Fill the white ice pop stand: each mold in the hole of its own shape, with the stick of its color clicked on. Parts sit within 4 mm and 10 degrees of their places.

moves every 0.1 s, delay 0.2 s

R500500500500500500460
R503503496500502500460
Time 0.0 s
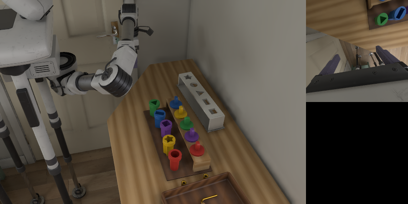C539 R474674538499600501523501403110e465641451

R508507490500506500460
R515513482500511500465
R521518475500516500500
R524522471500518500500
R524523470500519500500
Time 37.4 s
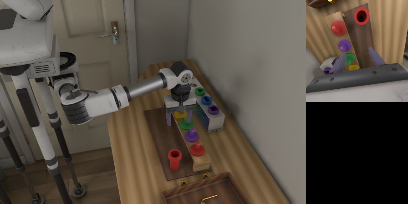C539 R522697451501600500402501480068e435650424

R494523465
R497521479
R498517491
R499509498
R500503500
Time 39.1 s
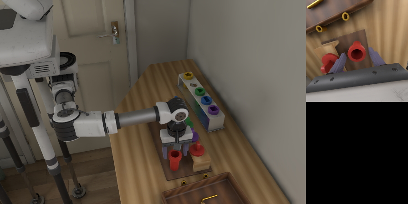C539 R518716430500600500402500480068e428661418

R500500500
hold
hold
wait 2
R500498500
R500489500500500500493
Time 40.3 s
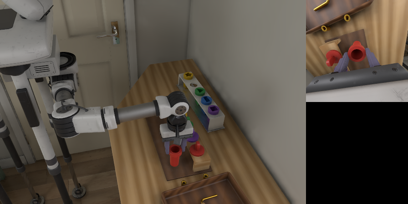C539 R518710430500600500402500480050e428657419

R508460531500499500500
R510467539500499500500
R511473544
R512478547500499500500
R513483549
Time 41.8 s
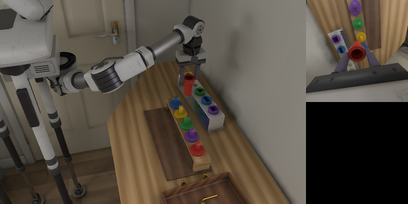C539 R536672497500600500403500476050e461635450

R513509550
R513513550501499499500
R513516549
R513520547500499499500
R512525544500499500500
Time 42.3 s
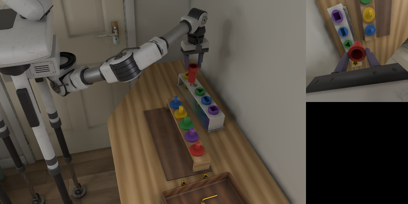C539 R543677525500600500403500475050e475637468

R510530535
R507531524
R503525513500499499500
R501517505
R500508501
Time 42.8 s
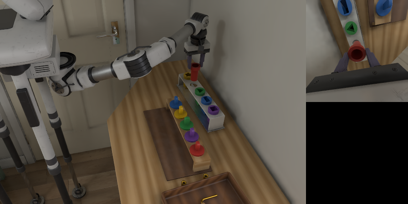C539 R548689544499600499403499474050e484645483

hold
hold
R500500500
R500501500
R500505499
R501510499
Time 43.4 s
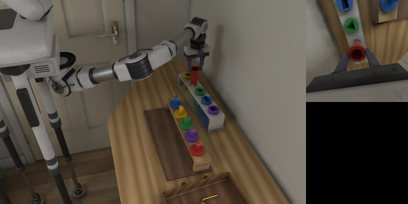C539 R549696547500600500404500473050e484647483

R501519499
R501528499
R500532500
R500531500
R500524500
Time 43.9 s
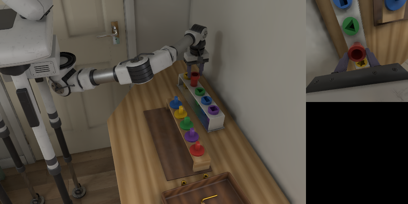C539 R549706546500600499404500473050e485651482

R500517500
R500510500
R500506500
R500503500
hold
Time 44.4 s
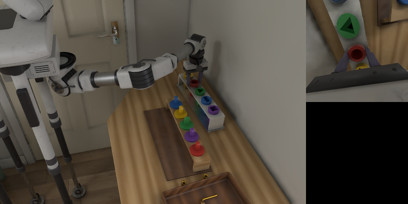C539 R549716547500600500404500473050e486656480

hold
R500502500500500500518
hold
hold
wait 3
R500493500
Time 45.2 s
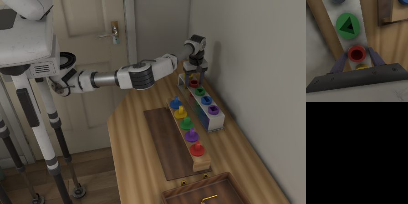C539 R549717546500600499404500473067e486657480

R500484499
R496473495500499500500
R491464486500498500500
R484463477500498500500
R478470468500498500500e481478468
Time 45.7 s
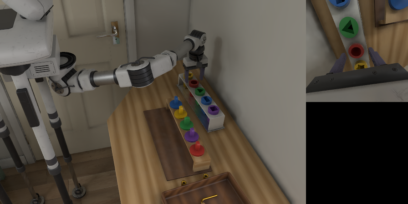C539 R548710546500600500404500472068e485653480

R475479463500497501500
R473485460500497501500
R472493458500498501500
R472501457500498501500
R475509461500498501500e478514461
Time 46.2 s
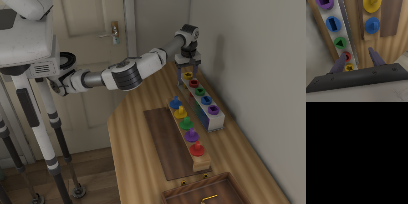C539 R536695526501600500405501468068e475644462

R479517468499498500500e484522467
R486521478499498500500
R493518489
R498512497
R500506499500500501500
